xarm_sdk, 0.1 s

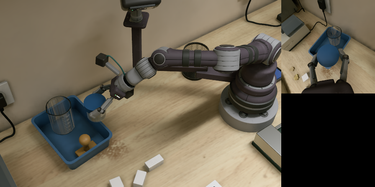R 183 -414 155, 12 -69 -71, -99 -17 1, 57. Camera 813 -163 951, -65 -13 -75, -19 98 -1
arm.set_servo_cartesian([183.2, -413.9, 155.3, 179.4, -44.7, -79.7])
arm.set_gripper_position(530)

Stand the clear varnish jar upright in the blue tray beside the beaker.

arm.set_servo_cartesian([182.9, -456.0, 154.3, 180.1, -44.7, -70.2])
arm.set_gripper_position(439)
